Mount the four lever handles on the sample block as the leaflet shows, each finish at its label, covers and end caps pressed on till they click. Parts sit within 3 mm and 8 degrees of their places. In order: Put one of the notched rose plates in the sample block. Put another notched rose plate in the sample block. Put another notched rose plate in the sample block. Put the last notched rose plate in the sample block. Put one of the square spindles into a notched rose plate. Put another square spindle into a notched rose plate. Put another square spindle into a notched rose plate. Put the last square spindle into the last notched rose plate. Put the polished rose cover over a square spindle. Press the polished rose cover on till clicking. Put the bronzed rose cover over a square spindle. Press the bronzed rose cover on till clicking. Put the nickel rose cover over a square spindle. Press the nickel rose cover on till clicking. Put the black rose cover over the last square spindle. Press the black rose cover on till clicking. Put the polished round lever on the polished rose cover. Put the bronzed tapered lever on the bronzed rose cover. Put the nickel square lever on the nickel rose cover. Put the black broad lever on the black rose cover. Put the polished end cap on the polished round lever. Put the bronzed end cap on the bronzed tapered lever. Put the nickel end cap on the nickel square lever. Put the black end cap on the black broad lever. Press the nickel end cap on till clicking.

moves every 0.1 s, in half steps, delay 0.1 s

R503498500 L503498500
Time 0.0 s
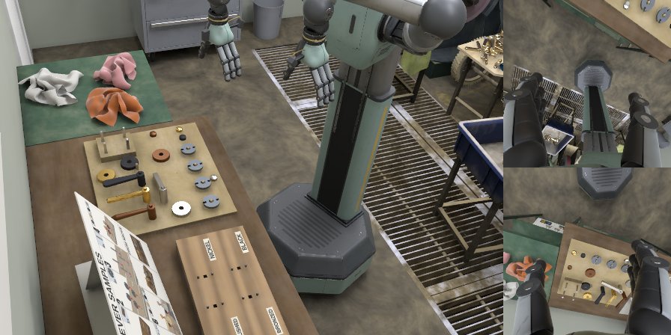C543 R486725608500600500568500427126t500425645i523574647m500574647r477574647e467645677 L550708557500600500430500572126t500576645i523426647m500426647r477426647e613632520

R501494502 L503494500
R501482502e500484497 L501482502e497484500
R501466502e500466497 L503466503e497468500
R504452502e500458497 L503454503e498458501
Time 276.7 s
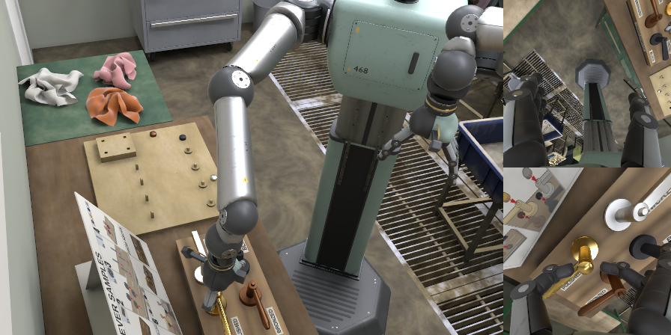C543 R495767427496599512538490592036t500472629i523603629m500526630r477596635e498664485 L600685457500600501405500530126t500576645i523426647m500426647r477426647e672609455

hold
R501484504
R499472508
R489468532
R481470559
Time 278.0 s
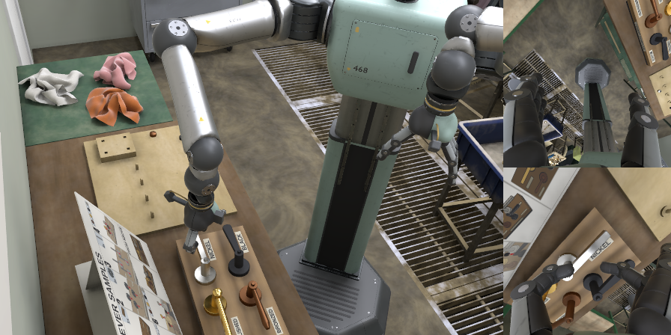C543 R481761465497599510537492592036t500472629i523603629m500526630r477596635e464654519 L599685457500600501405500530126t500576645i523426647m500426647r477426647e672609455

R463508601
R463508601
R465508600499500498500
R465510600
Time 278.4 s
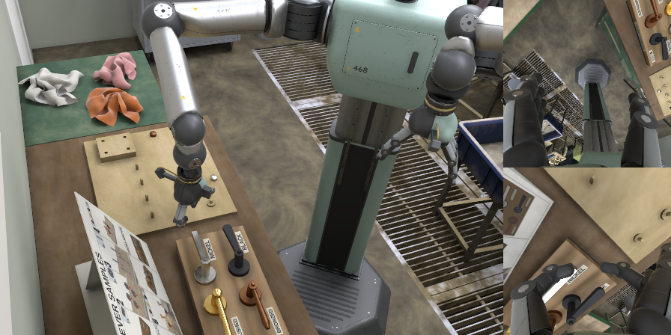C543 R473763487498600509537492592036t500472629i523603629m500526630r477596635e455655540 L599685457500600501405500530126t500576645i523426647m500426647r477426647e672609455

R465510600
R465510600
R466510599500500497500
R466512602
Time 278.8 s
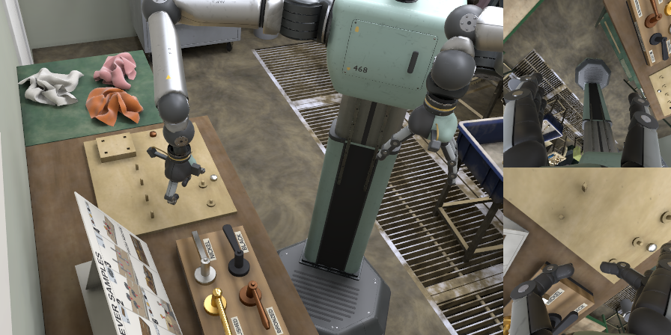C543 R465766509499600508537493593036t500472629i523603629m500526630r477596635e453658564 L599685457500600501405500530126t500576645i523426647m500426647r477426647e672609455

R465512603500500500500
R465512600
R466512602500500500500
R465512600
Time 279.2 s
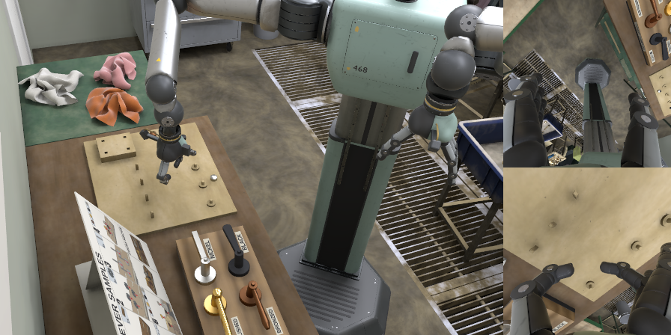C543 R457769530500600508537493593036t500472629i523603629m500526630r477596635e457661588 L599685457500600501405500530126t500576645i523426647m500426647r477426647e672609455

R465514600499500498500
R466514599
R465514600
R465514600
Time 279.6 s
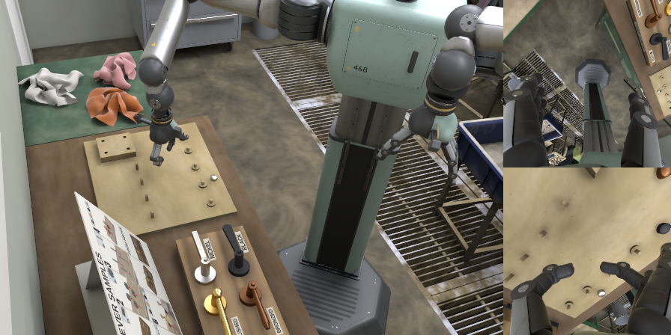C543 R450773552501600507537493593036t500472629i523603629m500526630r477596635e465661606 L599685457500600501405500530126t500576645i523426647m500426647r477426647e672609455

R468516598497500500500e537492552
R466518602e532494543
R466518599e528498531
R467518596500500500500e523498525
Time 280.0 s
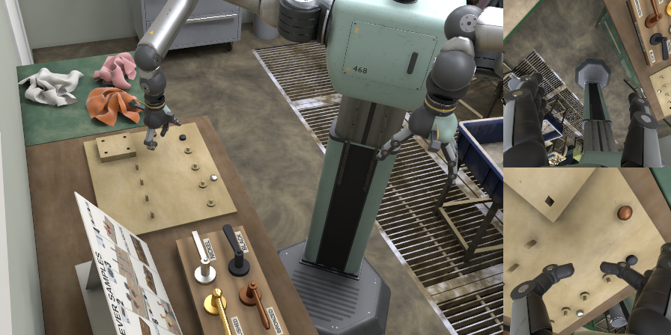C543 R442777573502600506537494593036t500472629i523603629m500526630r477596635e473659617 L599685457500600501405500530126t500576645i523426647m500426647r477426647e672610455

R473518578e513496513
R480516562e505502506
R487510538
R493508526
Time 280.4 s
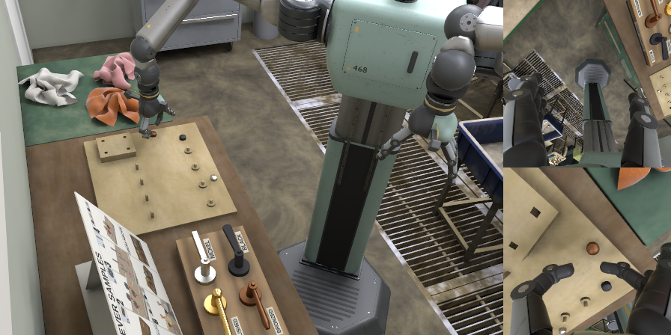C543 R436781591502600505537494593036t500472629i523603629m500526630r477596635e476658621 L599685457500600500405500530126t500576645i523426647m500426647r477426647e672610455

R500504513
R501502507
hold
R503500500
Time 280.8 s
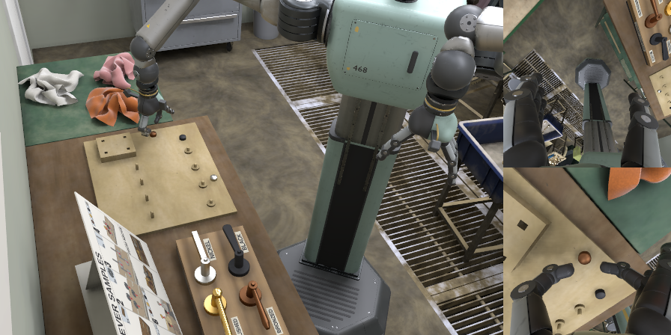C543 R434783594502600505537494593036t500472629i523603629m500526630r477596635e477659621 L599685457500600501405500530126t500576645i523426647m500426647r477426647e672610455

hold
hold
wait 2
R503498500
R504498499
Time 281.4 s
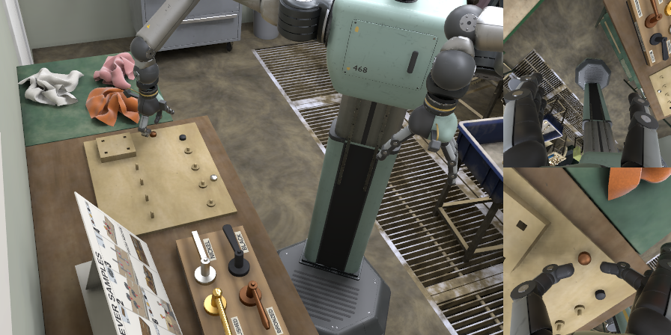C543 R434783594502600505537494593036t500472629i523603629m500526630r477596635e476659621 L599685457500600500405500530126t500576645i523426647m500426647r477426647e672609455

hold
hold
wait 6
R501508502
R501520502
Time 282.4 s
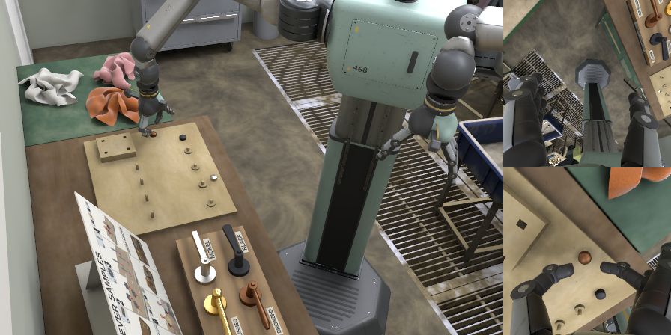C543 R435783594502600505537494593036t500472629i523603629m500526630r477596635e476659621 L599685457500600500405500530126t500576645i523426647m500426647r477426647e672609455

R503522500
R503518500
R503514503
R504510502
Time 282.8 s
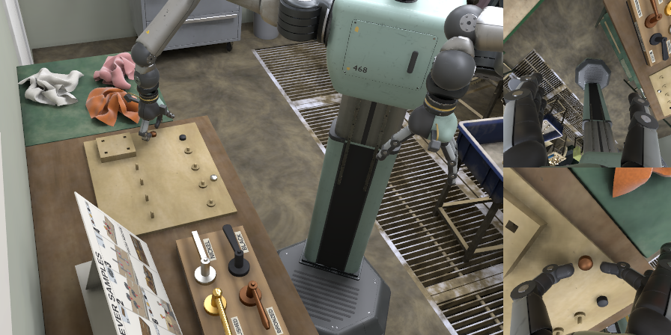C543 R435788594502600505537494593036t500472629i523603629m500526630r477596635e475660619 L599685457500600500405500530126t500576645i523426647m500426647r477426647e672609455

Re499506498
hold
hold
R501498502t500502500m500499500r500507494
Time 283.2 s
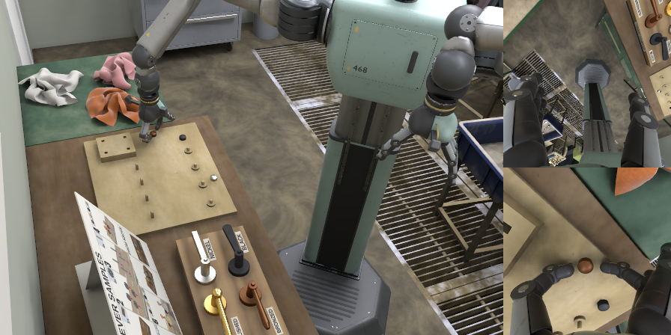C543 R435789594502600505537494593036t500472629i523603629m500526630r477596635e474661619 L599685457500600500405500530126t500576645i523426647m500426647r477426647e672609455

Rt500505500m500495500
hold
Rt500504500m500495500
Rt500503500m500495500
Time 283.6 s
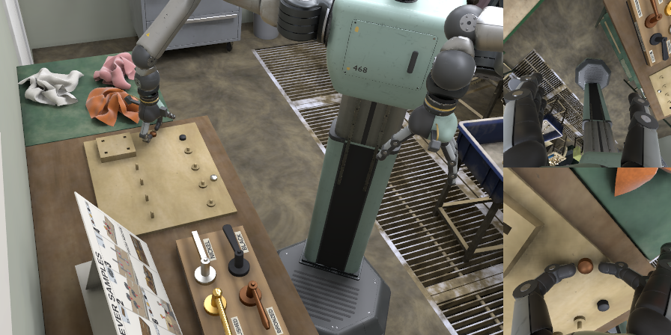C543 R435789594502600505537494593029t500476629i523603629m500522630r477600632e474661619 L599685457500600500405500530126t500576645i523426647m500426647r477426647e672609455

Rm500495500
Rt500503500m500495501
Rt500504499m500495500
Rt500501500m500495500
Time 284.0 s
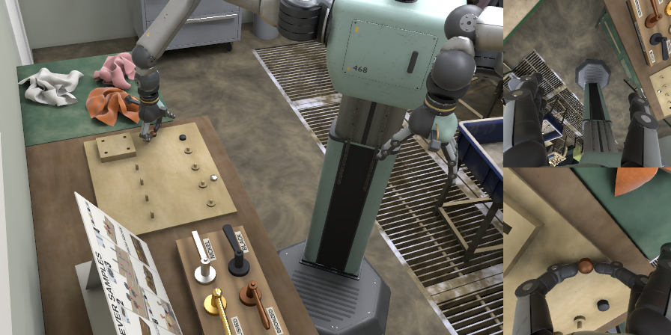C543 R435789594502600505537494593021t500478629i523603629m500517631r477601631e474661619 L599685457500600500405500530126t500576645i523426647m500426647r477426647e672609455

Rt500501499m500496498
Rt500506496i500495504m500489493r500499501
Rt500511493i500494505m500483489r500496503
Rt500512493i500494505m500482489r500493505
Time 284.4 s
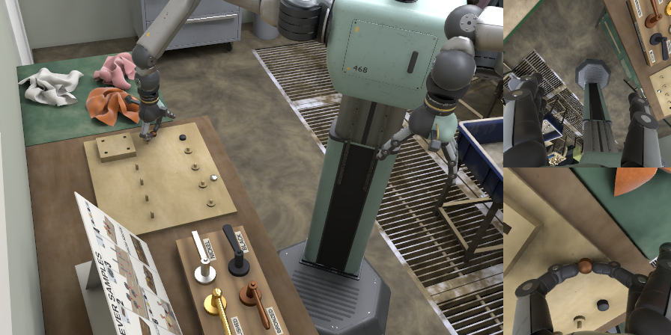C543 R435789594502600505537494593017t500480629i523600631m500514630r477600632e474661619 L599685457500600500405500530126t500576645i523426647m500426647r477426647e672609455

Rt500513494i500494505m500481489r500493505
Ri500494505r500493505
Rt500513493i500493505r500493504
Ri500493504m500480488r500493504
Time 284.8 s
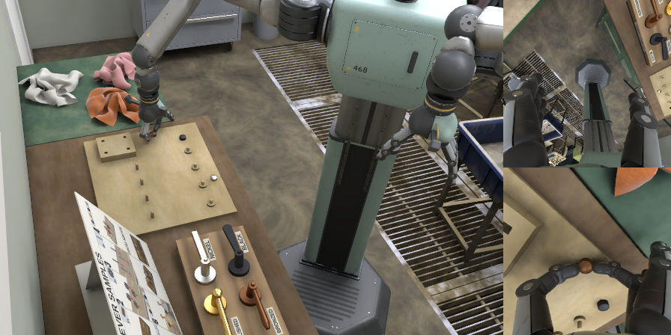C543 R435789594502600505537494593017t500480629i523593637m500515630r477591638e474661619 L599685457500600500405500530126t500576645i523426647m500426647r477426647e672609455

Ri500493504r500493504
R501490502i500493504r500493504
R504482499i500493504r500493504
R517476476
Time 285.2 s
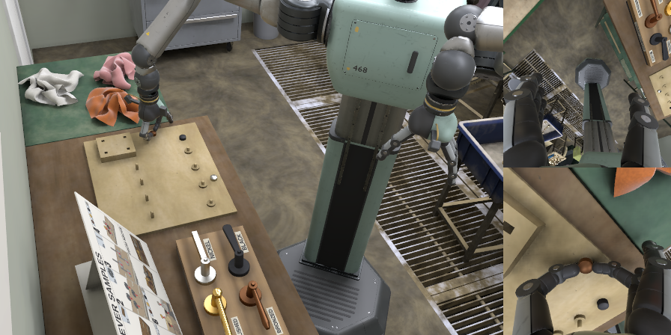C543 R435788594502600506537494593017t500480629i523585642m500514631r477583643e475661619 L599685457500600500405500530126t500576645i523426647m500426647r477426647e672609455

R528472449e503498503
R539470427i500497501r500498501e499502498
R548470413e489504486
R550472406e477504472
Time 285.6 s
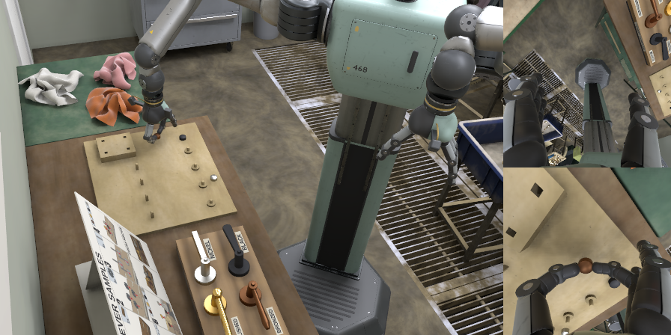C543 R441782582502600506537494593017t500480629i523579645m500514631r477579645e475660620 L599685457500600500405500530126t500576645i523426647m500426647r477426647e672609455

R549474404503500500500e470506463
R551478407e467508459
R551478407
R551478407
